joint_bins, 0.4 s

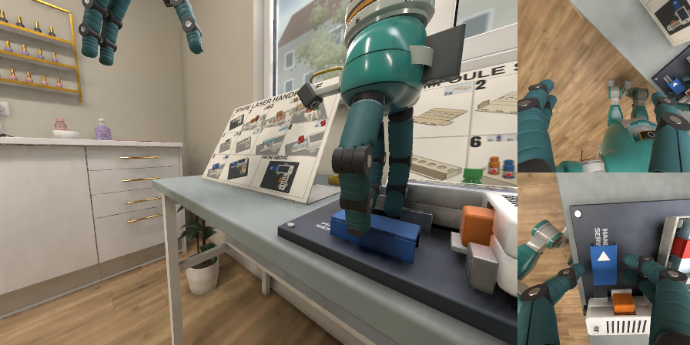R joints 140 60 -83 136 106 -81 144, 345 -69 45, -1 0 -100, 78 -63 -1, 52, tips 0 -35 145, 12 34 147, -12 34 147. L joints 144 81 -60 114 -55 113 -15, 407 205 241, 0 0 -100, 0 -100 0, 126, tips 0 75 145, 12 -74 147, -12 -74 147. Torso joints 230. Base. Camera 175 13 96, 98 14 -12, 14 -99 0

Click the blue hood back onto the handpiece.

125 127 126 129 123 130 129 75 128 133 128 128 123 128 128 123 128 128 128 128 128 128 128 128 255 128 128 128 128 128 128 128 128 128 128 128 128 128
